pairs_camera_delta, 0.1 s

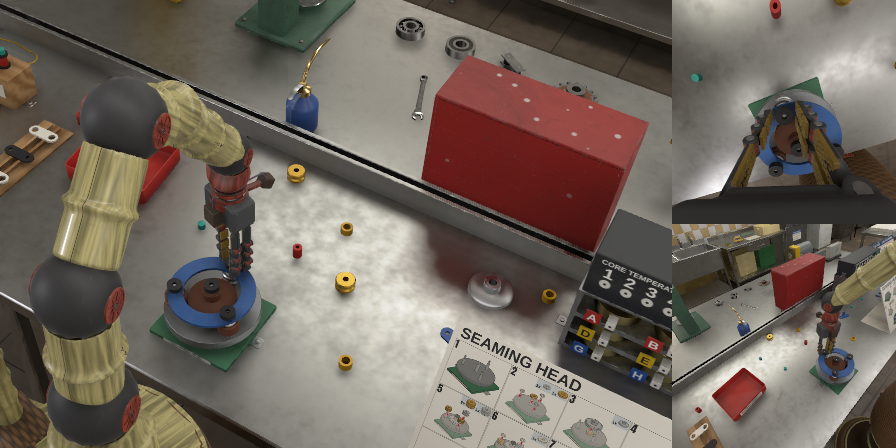R -200 66 1763, -6 68 73, 65 58 -49, 37. Base. Camera 1467, 5 -68 -73

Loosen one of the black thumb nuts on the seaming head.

position x=+1 y=+0 z=+0 rotation rx=-1.7 ry=+20.4 rz=+22.0 | base forward=+0 left=+0 turn_left=+0.0
